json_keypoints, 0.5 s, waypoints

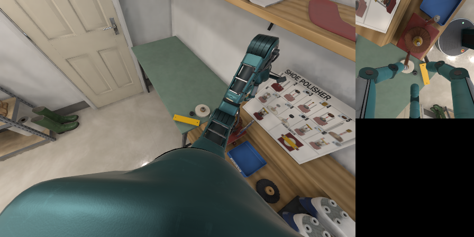R 568 -175 371, 0 0 -100, -72 69 0, 50, tips 0 -33 152, 29 17 153, -29 17 153. Camera 95 18 800, 49 14 -86, 27 -96 0
{"arm": {"points": [567.2, -175.2, 490.5, 592.9, -199.3, 370.6, 542.8, -151.0, 370.4], "thumb": [0.0, -32.5, 152.2], "index": [29.0, 16.8, 152.9], "middle": [-28.8, 16.6, 152.7]}}

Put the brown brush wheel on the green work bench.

{"arm": {"points": [547.9, -208.9, 386.5, 573.2, -233.5, 266.5, 523.1, -184.6, 266.4], "thumb": [0.0, -31.9, 152.1], "index": [29.2, 16.6, 152.9], "middle": [-28.4, 16.8, 152.7]}}
